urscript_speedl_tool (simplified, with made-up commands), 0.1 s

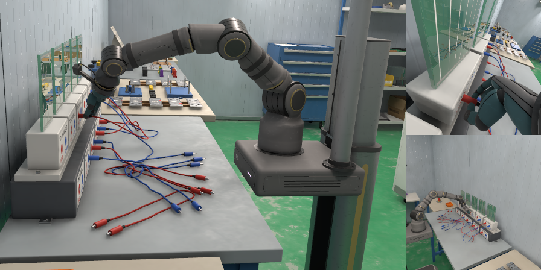R -321 314 1274, -42 89 -16, -4 15 99, 1, tips 14 29 90, 16 47 91, 6 38 53. Base. Camera 439, 1 26 97, 100 -5 0

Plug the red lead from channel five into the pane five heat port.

speedl(in_tool([0.006, 0.007, 0.003, -0.41, 0.02, -0.19]), a=5)
rq_move(255)
set_thumb([0.000, 0.000, 0.000])
set_index([0.000, 0.000, 0.000])
set_middle([0.000, 0.000, 0.000])
set_base([0.000, 0.000, 0.00])
